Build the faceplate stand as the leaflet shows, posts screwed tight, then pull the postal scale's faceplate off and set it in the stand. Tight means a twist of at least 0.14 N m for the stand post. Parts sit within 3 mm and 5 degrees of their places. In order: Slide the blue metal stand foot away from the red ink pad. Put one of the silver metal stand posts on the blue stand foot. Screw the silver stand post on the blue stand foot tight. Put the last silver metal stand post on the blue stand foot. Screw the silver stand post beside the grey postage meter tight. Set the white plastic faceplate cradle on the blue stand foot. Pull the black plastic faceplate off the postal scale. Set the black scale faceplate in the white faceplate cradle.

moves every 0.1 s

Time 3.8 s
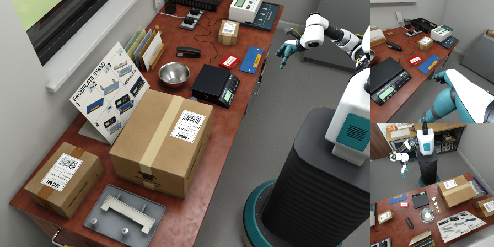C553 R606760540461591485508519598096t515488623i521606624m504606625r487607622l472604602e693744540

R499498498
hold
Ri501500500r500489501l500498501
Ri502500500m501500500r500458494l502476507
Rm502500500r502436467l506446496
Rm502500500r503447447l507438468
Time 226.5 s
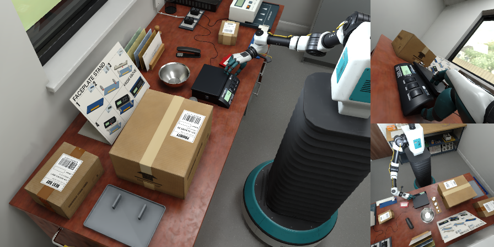C553 R558811572447577465436437457069t515506625i524589625m506591625r490540566l479539560e654754561

Rm500495500
Ri500496501m500493500
Ri499495501m500492500
Ri499494501m500491501
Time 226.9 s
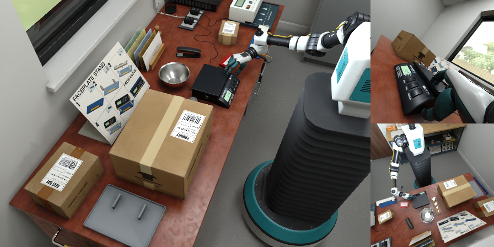C553 R558812572447577465436436457071t515506625i524590625m506592625r490540566l479539560e654754561

Rt502515500
Rt503526500
Rt503525500i500496500m500492500
Rt503527498
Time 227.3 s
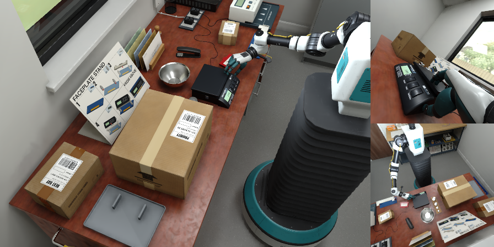C553 R558812572447577465436436457062t515516626i524591625m506593626r490540566l479539560e654754561

Rt504530496i500493501m500489500
Rt504530495m500488500
R497504496t504530495i499491501
Rt504530494m500485499
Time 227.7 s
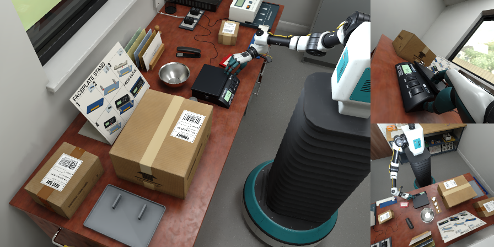C553 R559812573447578465436437457060t515521627i524594625m507596626r490540566l479539560e654754561

Rt503530494
Rt503530494
Rt503530494
Ri499490501m500487500
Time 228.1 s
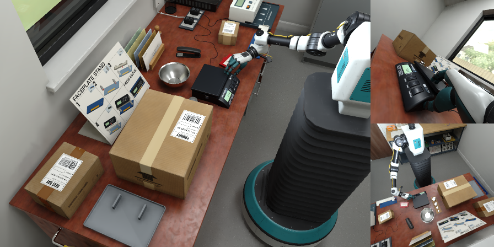C553 R559812573448578465435437457059t515521627i524595625m507596625r490540566l479539560e654754561

Rt503529494
hold
R493503493501501498500
R492502492501501497500
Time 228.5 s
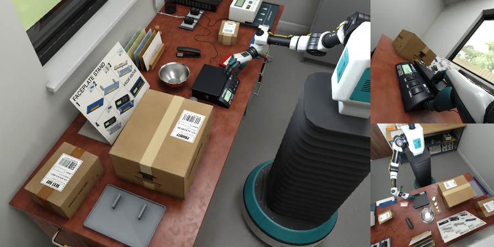C553 R559812573448578466435438457059t515521628i524595625m507596625r490540566l479539560e655754561

R492502491502501496500
R493503491502501496500
R493504492
hold
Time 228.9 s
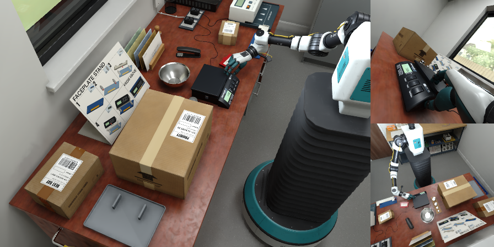C553 R558812572450580468433440456054t513524627i524592625m507594625r490540566l479539560e656754561

hold
Rt504525495i499494501
Rt504512498i498499501m499478496
Rt503490500i496506500m498459480
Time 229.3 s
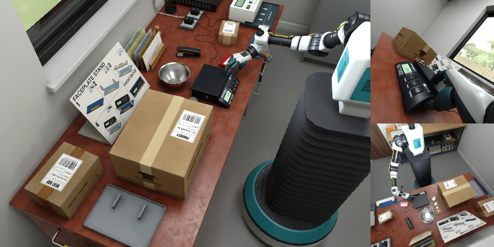C553 R558812572450580468433440456055t513523627i524592626m507594625r490540566l479539560e656754561

Rt502471498i492512499m499451462
Rt502469496i493512498m500456456
Rm502476466
Rm501493483
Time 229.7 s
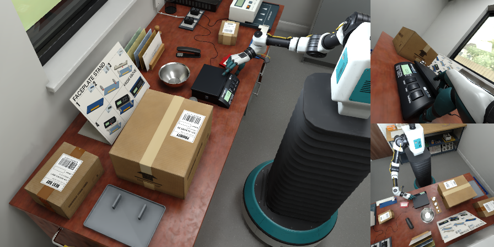C553 R555812570450580468433441456070t515492624i516605624m505549583r490540566l479539560e655755560

Rm501494491
Rm501495493
R503497501t500514501i500489501m500497498
R501484502
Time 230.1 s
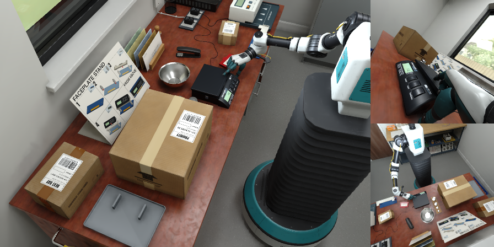C553 R557813571451581468432441456068t515490624i515603625m507543573r490540566l479539560e656755560

R503469503501499495500t500510501i500491501m500500502
R508458500503499487500t500504500i500495500
R512458498504501480500t500508501i500490501m500501500r500500499l500500499
R514470495504507475500t500502500i500497500r499500500l500501500
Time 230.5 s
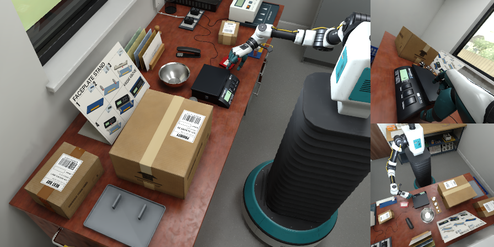C553 R559801572461587470426451454051t515502625i515593625m506543574r490540566l479539560e664750566

R513485496503515474500r500500501
R510493498501523476500m500500501r500500501
R507498502500529480500
R505501503498533485500l500499500
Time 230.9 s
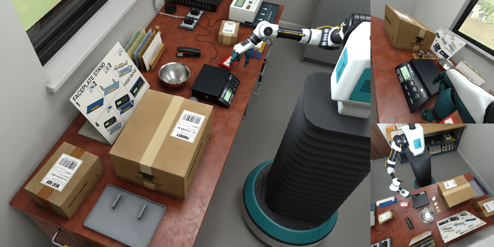C553 R565796572488597479404484478049t515503625i515590625m506544574r490540566l479540560e670750565

R503504504496535489500
R502508505494535493500
R501512506493535495500
R500515505492534497500
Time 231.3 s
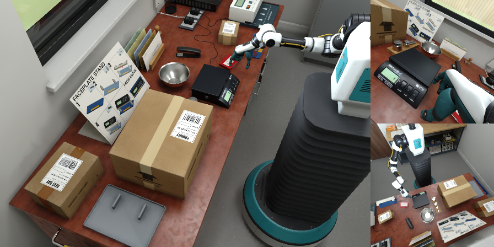C553 R566799574489597476404495526049t515503625i515591625m506544575r490540566l478539560e672756558

R499516504492531498500
R500514503494524499500
R500510502496516500500
hold
